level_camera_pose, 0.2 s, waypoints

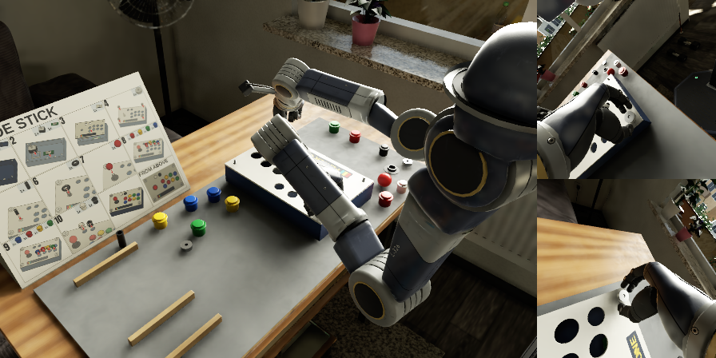R 43 636 1004, 0 100 0, 1 0 100, 29, tips 12 25 124, 24 69 125, 6 68 124, -9 40 59, -22 40 54. L 122 635 704, 0 100 0, -81 0 -58, 27, tips 9 -27 123, 24 -69 125, 6 -68 124, -10 -41 58, -22 -40 53. Base. Camera 715, 1 62 78, 100 -2 0
R511659501500600500501500600029t500500500i500500500m500500500r500500500l500500500 L530659426500600500419500442027t500500500i500500500m500500500r500500500l500500500 B500500500

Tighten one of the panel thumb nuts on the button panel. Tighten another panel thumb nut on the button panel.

R511657501500600500499500600032t502497501i500503500m501503500r500500502l501498503 L530657426499600500418500442033t506505501i500498500m500495501r500501505l500501504
